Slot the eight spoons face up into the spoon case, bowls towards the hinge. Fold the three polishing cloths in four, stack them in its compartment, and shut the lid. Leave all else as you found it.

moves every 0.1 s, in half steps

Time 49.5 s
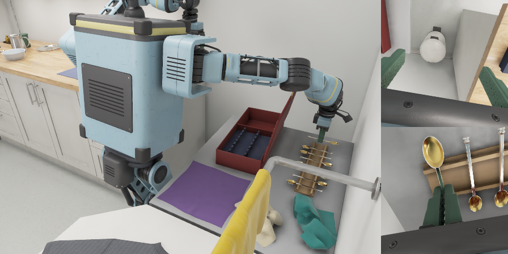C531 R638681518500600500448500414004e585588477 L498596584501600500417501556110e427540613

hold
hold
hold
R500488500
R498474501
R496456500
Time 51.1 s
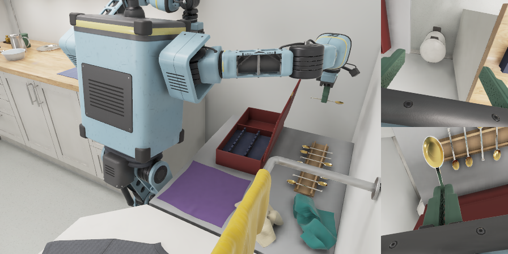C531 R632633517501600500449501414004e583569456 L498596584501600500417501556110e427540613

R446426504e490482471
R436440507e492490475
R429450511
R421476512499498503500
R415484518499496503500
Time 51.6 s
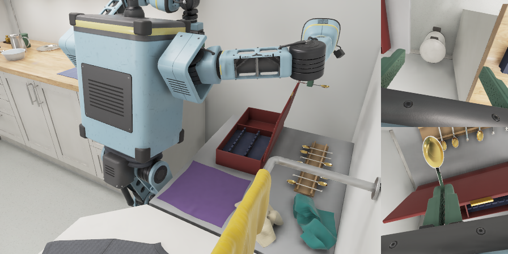C531 R613615519501600500449501414004e581567449 L498596584501600500417501556110e427540613

R409492519
R406498518501496502500
R407504520
R407508520501498502500
R412518521500498500500
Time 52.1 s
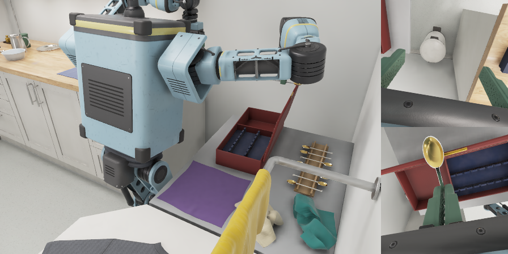C531 R588615524500600500452500412004e580568447 L498596584501600500417501556110e427540613

R417530521500498500500e504492513
R425544520e505494520
R433556518501498502500e506498521
R445568514
R461574511
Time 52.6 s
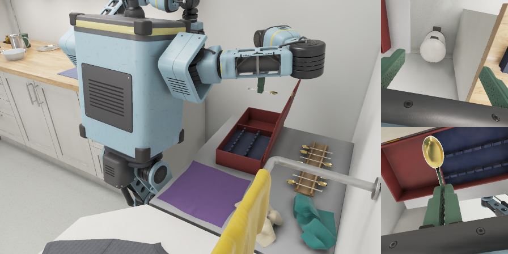C531 R568628528500600500453500412004e582567453 L498596584501600500417501556110e427540613

R477578507
R488582504
R496586502500500500500
R500586500
R500582500e505514524
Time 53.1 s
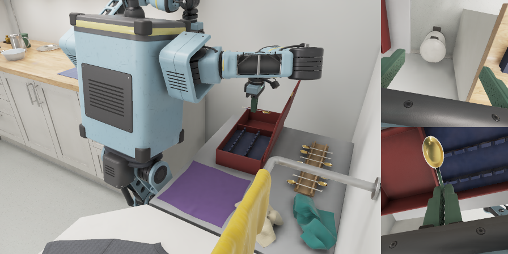C531 R565651529500600500453500412004e584573458 L498596584501600500417501556110e427540613

R500576500e504520522
R502566499e503530514
R500558500
R500544500
R500534500
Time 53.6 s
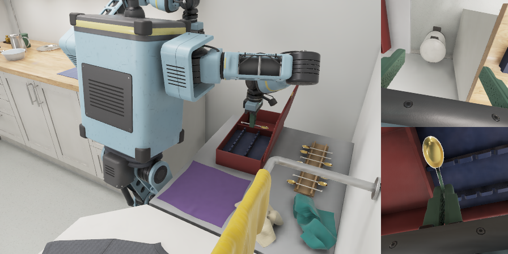C531 R565668529500600500453500412004e585579463 L498596584501600500417501556110e427540613

R500522500
R499514498
hold
R502502499
hold
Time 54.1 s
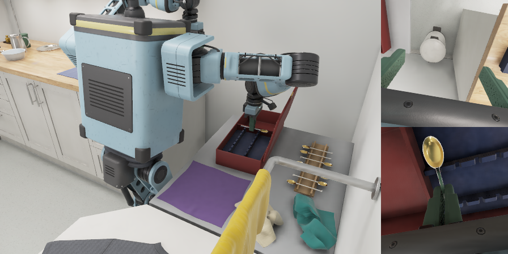C531 R565672529500600500453500412004e585580464 L498596584501600500417501556110e427540613

R500500500
hold
R500502500
R501506502
R501510502
R501512502
R501514502
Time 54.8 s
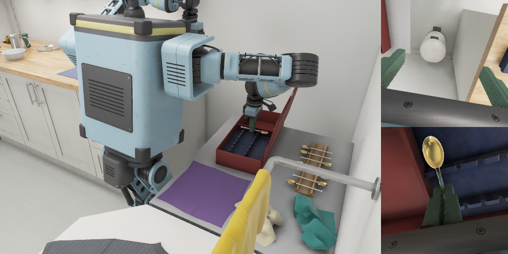C531 R565674529500600500453500412004e585581466 L498596584501600500417501556110e427540613

R498514501
R498512501
R500510500
R502508499
R502506499
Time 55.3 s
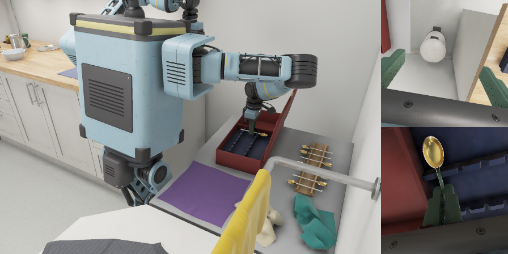C531 R565677530500600500453500412004e585582467 L498596584501600500417501556110e427540613

hold
hold
hold
R498500501500500500509
hold
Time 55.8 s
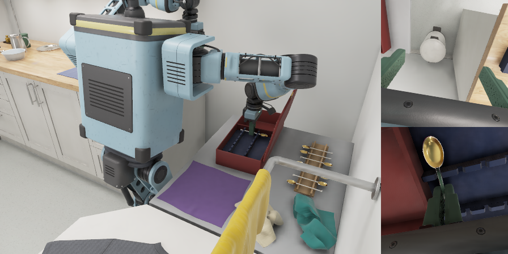C531 R565678530500600500453500412004e585582467 L498596584501600500417501556110e427540613

R500500500500500500510
R500500500500500500505
hold
hold
R500500500500500500506
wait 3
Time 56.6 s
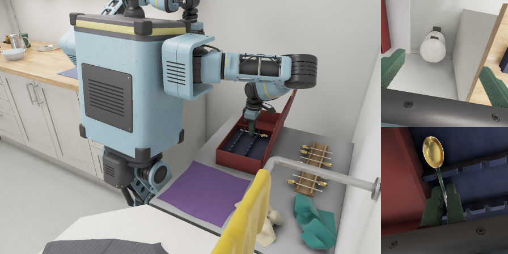C531 R565678530500600500453500412008e585582467 L498596584501600500417501556110e427540613

hold
hold
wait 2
R500498500
R500494500
R500486500
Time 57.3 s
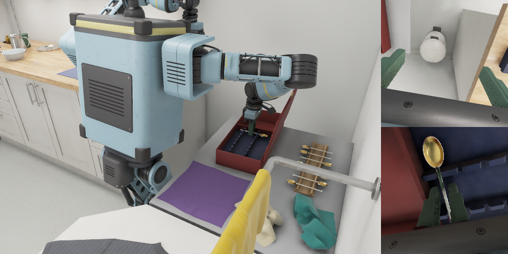C531 R565677530500600500453500412014e585582467 L498596584501600500417501556110e427540613

R500474500
R502466499
R500464500
R500466500
R500474500
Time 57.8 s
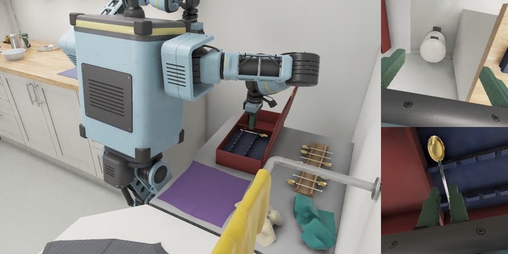C531 R565669530500600500453500412014e585579463 L498596584501600500417501556110e427540613

R500486500
R500494500
hold
hold
hold
R500490500
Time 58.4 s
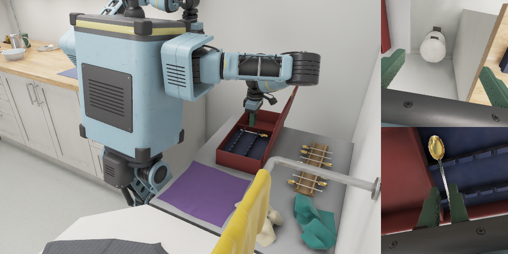C531 R565666530500600500453500412014e585579462 L498596584501600500417501556110e427540613

R500474500
R498452501e498480487
R498434501e497474486
R497416504
R496406502
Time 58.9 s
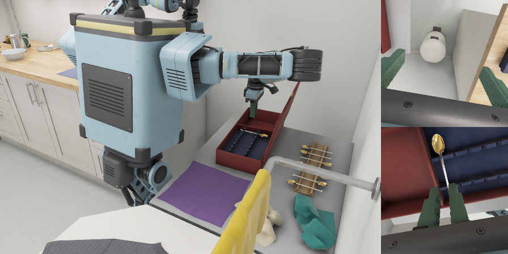C531 R564652530500600500453500412014e584574459 L498596584501600500417501556110e427540613

R500402500
R504404498
R518410496
R531418491500500500505
R548428485
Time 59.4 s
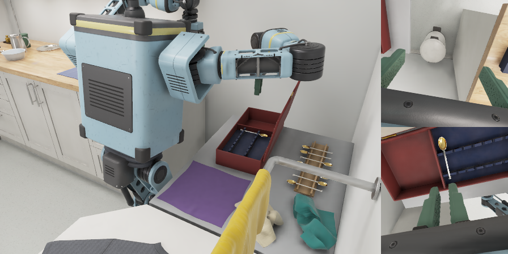C531 R568626529500600500453501412015e582569453 L498596584501600500417501556110e427540613

R564438477498500501507
R576454473e491494473
R584466471500502500500
R589478471
R592490470499504498500
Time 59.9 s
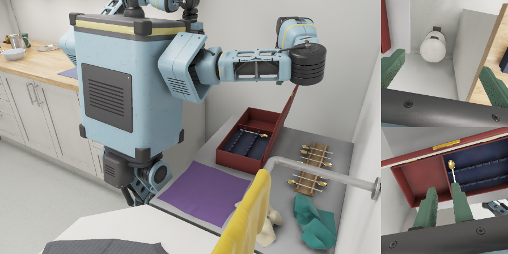C531 R589614522499600500452500412022e580569446 L498596584501600500417501556110e427540613

R596496468499504498500
R593502467500504500500
R591510468
R588520470499502498500
R581536473
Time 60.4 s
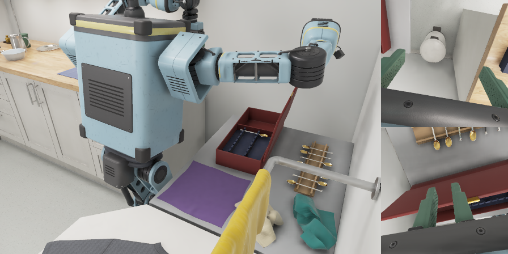C531 R615615513499600500449500414022e580571445 L498596584501600500417501556110e427540613

R573552477499502498500
R562568480e504500512
R550580484e504504513
R537584488
R525594492
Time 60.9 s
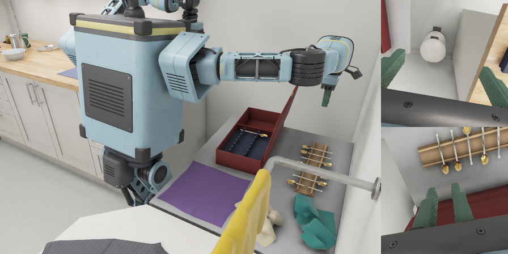C531 R630632508499600500449500414022e581573449 L498596584501600500417501556110e427540613

R516596496
R511598499
R508598498
R506596499
R504590500e507520532
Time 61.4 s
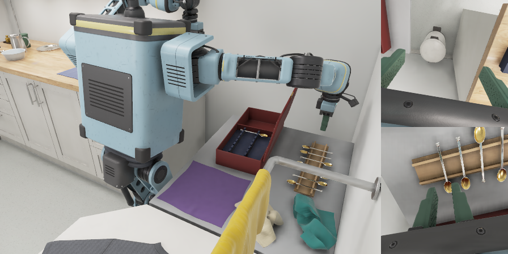C531 R634659507499600500449499414022e583579456 L498596584501600500417501556110e427540613

R503582501e505520533
R502572499e504524530
R500562500
R500554500
R500544500
